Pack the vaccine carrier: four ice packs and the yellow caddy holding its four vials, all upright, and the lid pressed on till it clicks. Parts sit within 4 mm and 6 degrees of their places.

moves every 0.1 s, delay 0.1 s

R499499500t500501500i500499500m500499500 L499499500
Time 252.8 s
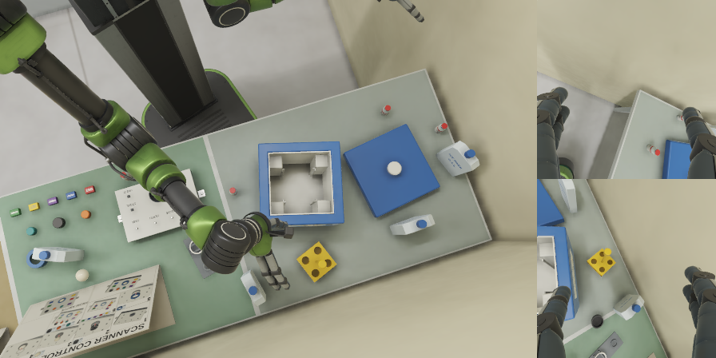C582 R508744240548580463494461408126t500425646i512574647m488574647e422722301 L596773416560580506552467421126t500575645i512426647m488426647e473734394

R502501499501501498500t500509500i500491500m500491500
R506503498504502494500t500512500i500488500m500488500
R513506496507505489500t500511500i500489500m500489500
R520509494509507484500t500510499i500490499m500490499
R527511492512508479500t500511500i500489500m500489500
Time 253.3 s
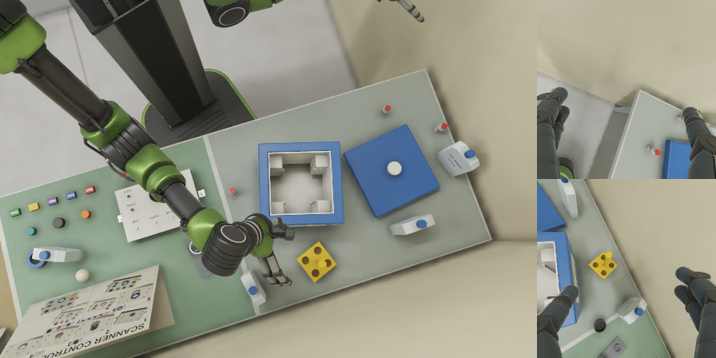C582 R510745240551578464490464407109t500436646i512562647m488562647e422722301 L596773416560580506552467421126t500575645i512426647m488426647e473734394

R531514491514510476500t500511500i500489500m500489500
R532514491514510475500t500512500i500488500m500488500
R530513491513511477500t500511500i500489500m500489500
R526511493511509480500t500511500i500489500m500489500
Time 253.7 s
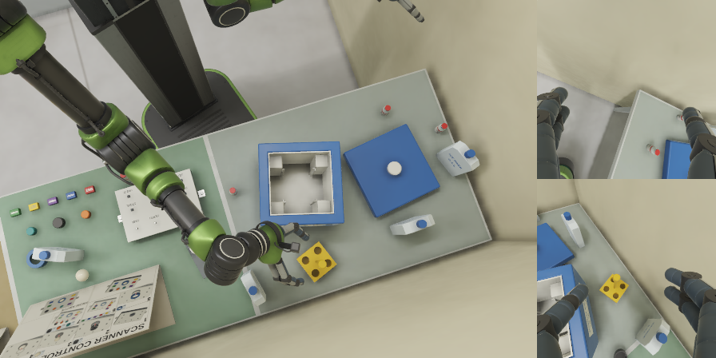C582 R520749237564570469474482405084t500449646i512550647m488550647e421722300 L596773416560580506552467421126t500575645i512426647m488426647e473734394

R521508494509508484500t500511500i500488500m500488500
R513506496506505489500t500503500i500498500m500498500
R507503498t500511498i500491499m500491499
Rt500501500i500499500m500499500
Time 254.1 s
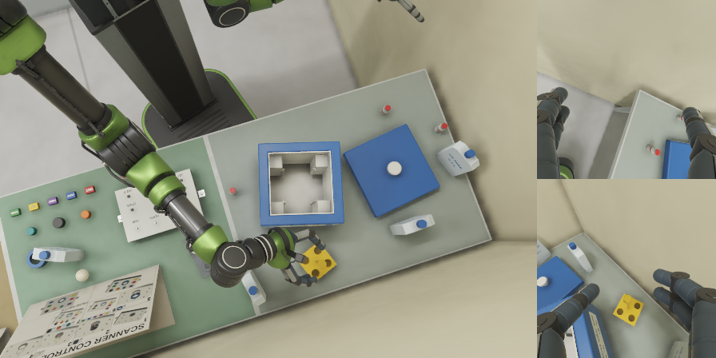C582 R528752235574560470464498407060t500460646i512538647m488538647e422721299 L596773416560580506552467421126t500575645i512426647m488426647e474734394

Rt500510499i500492499m500492499
Rt500500501i500499500m500499500
Rt500508499i500494499m500494499
Rt500498500i500501500m500501500
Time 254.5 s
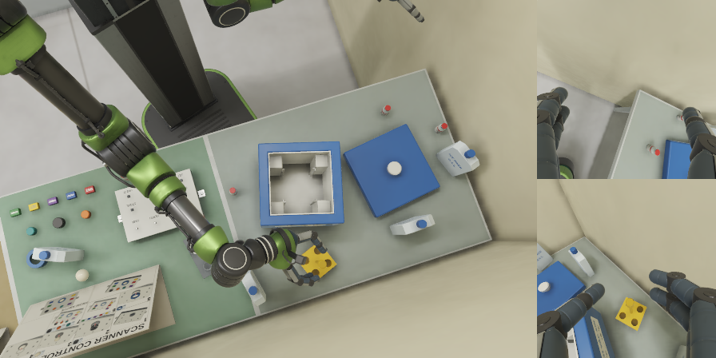C582 R529752235575559470463500407049t500467645i512533646m488533646e422721298 L596773416560580506552467421126t500575645i512426647m488426647e473734394

hold
R498499501
R497498501
hold
hold
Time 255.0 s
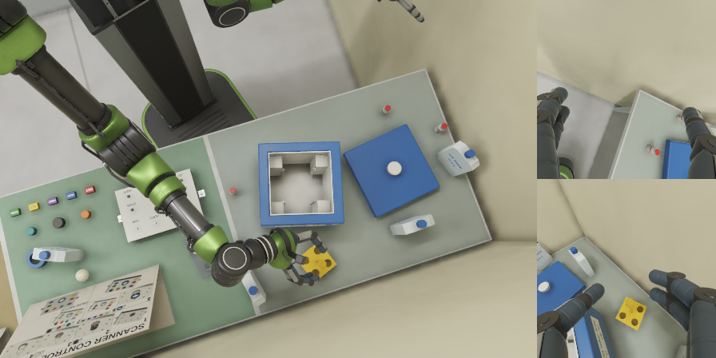C582 R529752235575559470463499407051t500466645i512534646m488534646e422721299 L596773416560580506552467421126t500575645i512426647m488426647e473734394

hold
hold
R498501501 L499501501
R499506501e500507500 L499506501e500507500
R499514501e500514500 L498513501e500514500
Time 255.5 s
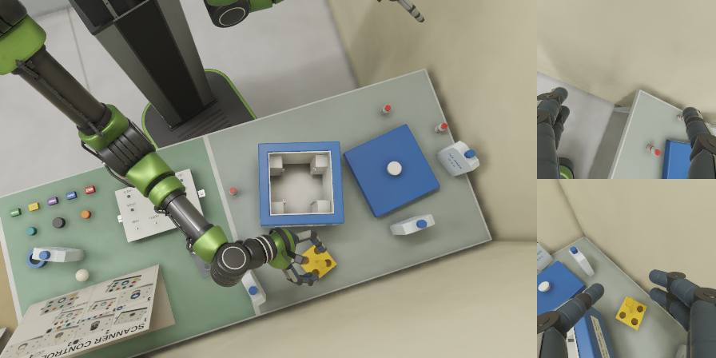C582 R529752235575559470463499407051t500465645i512534646m488534646e421722299 L596773416560580506552467421126t500575645i512426647m488426647e473734394

R499522500e500522499 L498522501e500522500
R499529500e500526499 L499529500e500526500
R499532500e500528499 L499533500e500528500
R498533500e500529500 L499533500e500529500
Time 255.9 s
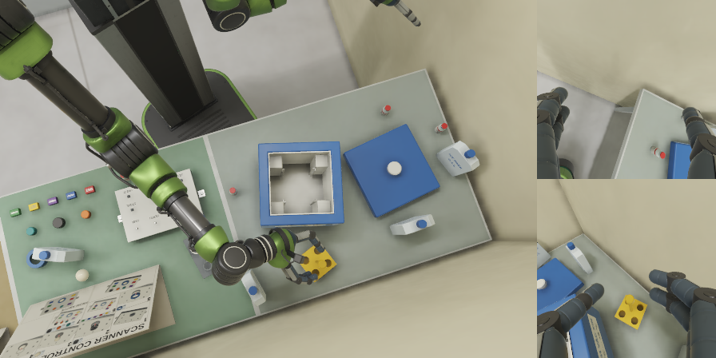C582 R529759235575559470463499407051t500465645i512534646m488534646e422727299 L596781416560580506552467421126t500575645i512426647m488426647e473740394

R498531501e500529500 L499531500e500529500
R498529501e500529500 L498529501e500529500
R499527501e500529500 L499528501e500529500
R499527500e501529499 L499527501e500529500
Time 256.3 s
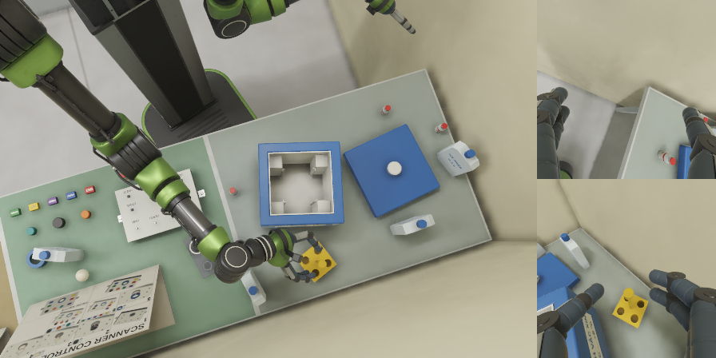C582 R529769235575559470463500407051t500465645i512534646m488534646e421736299 L596791416560580506552467421126t500575645i512426647m488426647e473749394

R499528500e501529499 L499528500e500529500
R499528500e500529499 L499528500e500529500
R499528500e500529500 L499528500e500529500
R499528501e500529500 L499528500e500529500
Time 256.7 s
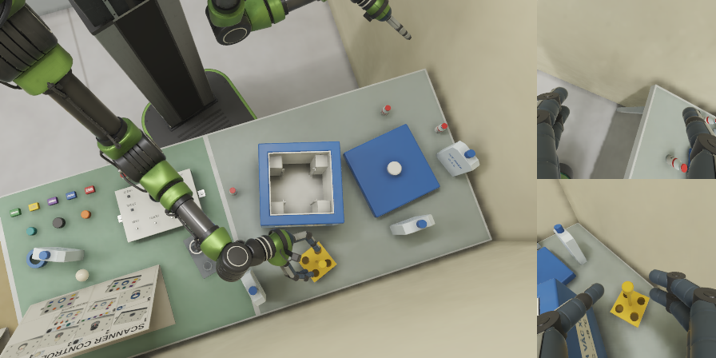C582 R529779235575559470463499407051t500465645i512534646m488534646e421745299 L596800416560580506552467421126t500575645i512426647m488426647e474758394

R499527501e500529500 L499527500e500529500
R499523501e500529500 L499523501e500529500
R499517500e500524499 L499517501e500524500
hold
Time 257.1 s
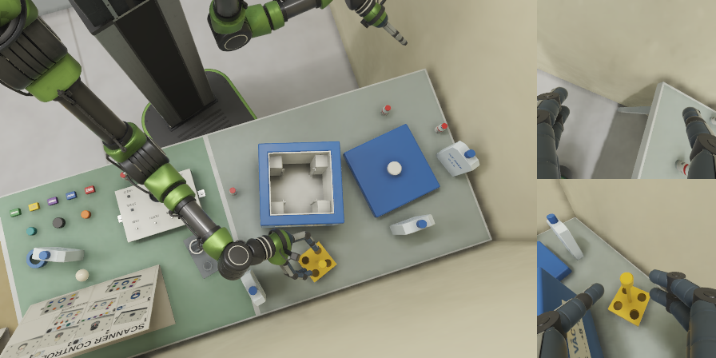C582 R529787235575559470463499407051t500465645i512534646m488534646e421755299 L596808416560580506552467421126t500575645i512426647m488426647e474767394

hold
hold
R498500501
hold
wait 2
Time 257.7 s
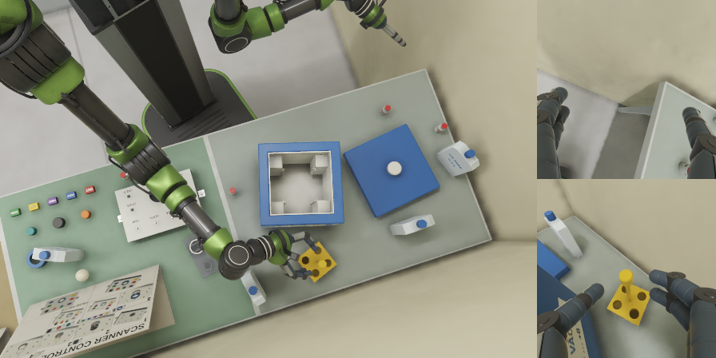C582 R529789235575559470463499407051t500465645i512534646m488534646e421758299 L596810416560580506552467421126t500575645i512426647m488426647e474771394

R504507499500501499500t500504500i500495500m500495500
R509514497
R514520496t500504500
R515522495501500500500t500504500i500496500m500496500
R515521495501500500500t500504500i500496500m500496500
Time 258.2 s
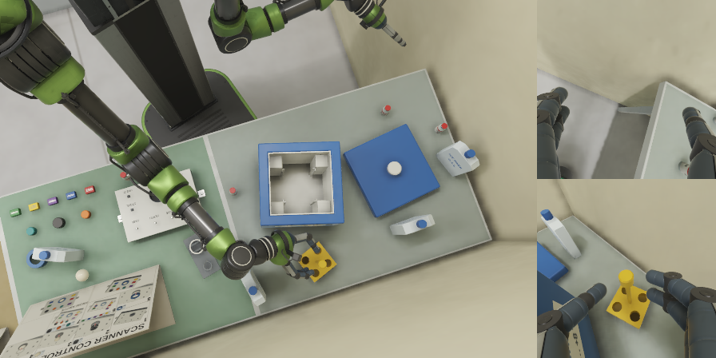C582 R531792234575558469462500407044t500469645i512530646m488530646e423757298 L596810416560580506552467421126t500575645i512426647m488426647e474771394

R514520495t500504500i500496500m500496500
R512518496t500504500i500496500m500496500
R509515497t500504500i500496500m500496500
R505509498t500504500i500496500m500496500
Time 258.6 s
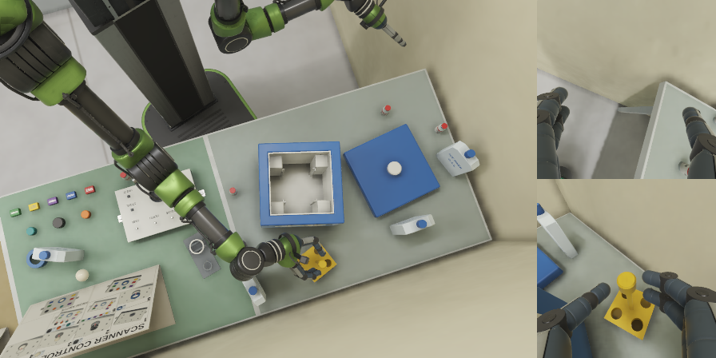C582 R536799232575559470462501407035t500473645i512526646m488526646e428753294 L596810416560580506552467421126t500575645i512426647m488426647e474771394

Rt500504500i500496500m500496500
R500501500t500504500i500496500m500496500
Rt500504500i500496500m500496500
Rt500504500i500496500m500496500
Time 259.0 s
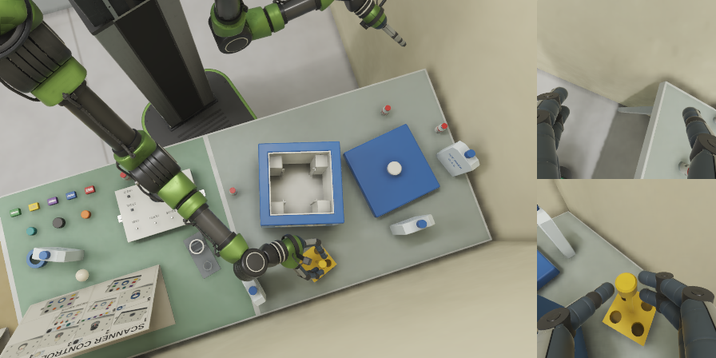C582 R538801232575559470462501407026t500478645i512521646m488521646e429752293 L596810416560580506552467421126t500575645i512426647m488426647e474771394

Rt500504500i500496500m500496500
Rt500504500i500501500m500496500
Rt500499500m500496500
Rm500496500
Rt500508497i500493498m500495498
Rt500516494i500487496m500490496
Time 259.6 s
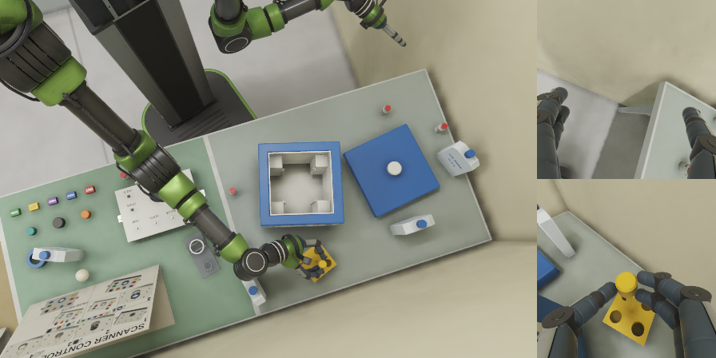C582 R538802232575559470462501407020t500480645i512520646m488516647e429752293 L596810416560580506552467421126t500575645i512426647m488426647e474771394

Rt500511496i500491498m500494497
Rt500511496i500490497m500492497
Rt500512495i500487496m500491496
Rt500514495i500486495m500490496
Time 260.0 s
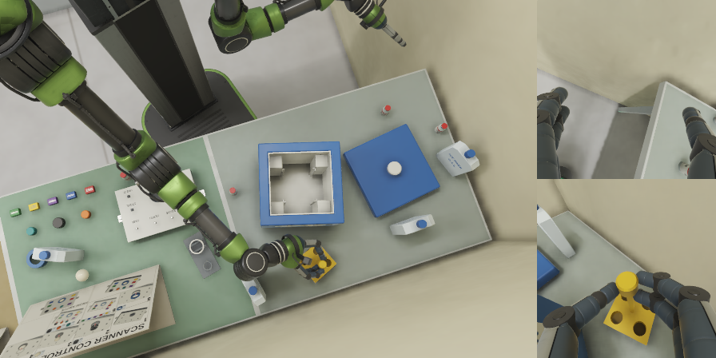C582 R538802232575559470462501407016t500484644i512519646m488514646e430752293 L596810416560580506552467421126t500575645i512426647m488426647e474771394

hold
R499498500
hold
hold
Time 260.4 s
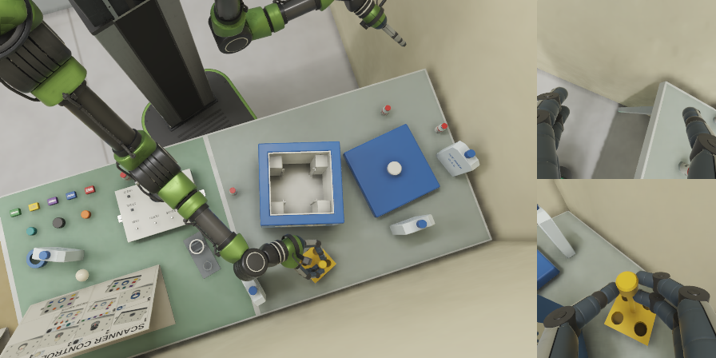C582 R538802232575559470462501407015t500484644i512518646m488514645e430752293 L596810416560580506552467421126t500575645i512426647m488426647e474771394

R499490500
R498480501
R495467501
R490457501
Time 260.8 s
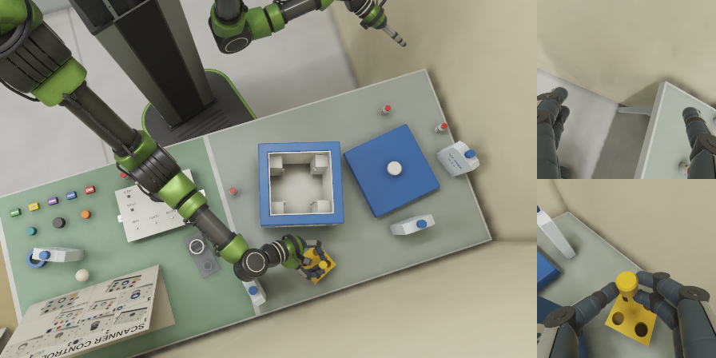C582 R538800232575559470462501407015t500484644i512518646m488514645e429752293 L596810416560580506552467421126t500575645i512426647m488426647e474771394

R479446499t500515493i500484494m500489496
R467439499t500518492i500482493m500487495
R454434499t500520490i500481492m500486494
R444434500t500519491
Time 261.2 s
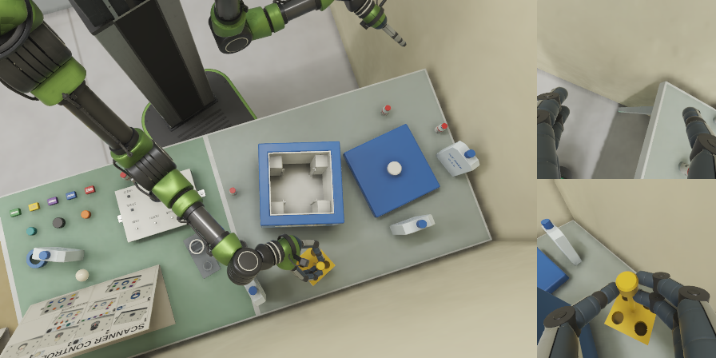C582 R533785232575559470462501407014t500485644i512518646m488514645e425755295 L596810416560580506552467421126t500575645i512426647m488426647e474771394

R436435500
R432438502i500480492
R427444504
R424450508
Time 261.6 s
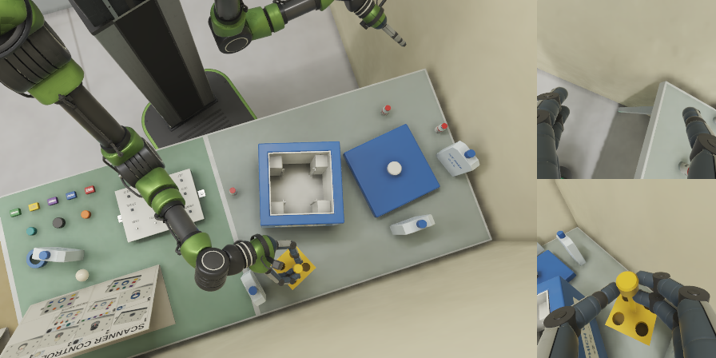C582 R515764231575559470462501407014t500485644i512518646m488513645e417759297 L596810416560580506552467421126t500575645i512426647m488426647e474771394

R420463515499500500500 L499499500
R418477524499501500500
R422494538
R430507551
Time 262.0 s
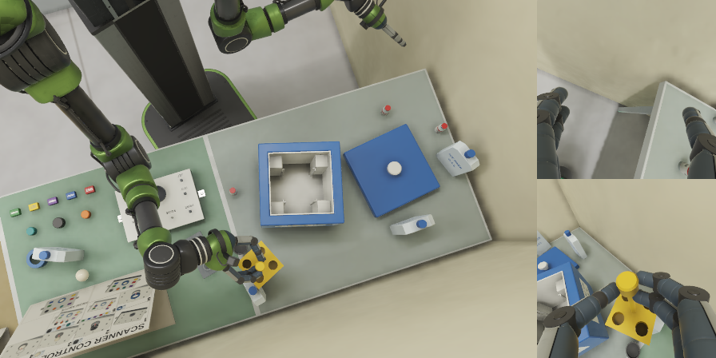C582 R494752234575558469462500408014t500485644i512518646m488513645e407764301 L596810416560580506552467421126t500575645i512426647m488426647e474771394

R443517564
R455523573501498500500
R469527580501497500500
R479529584501495500500
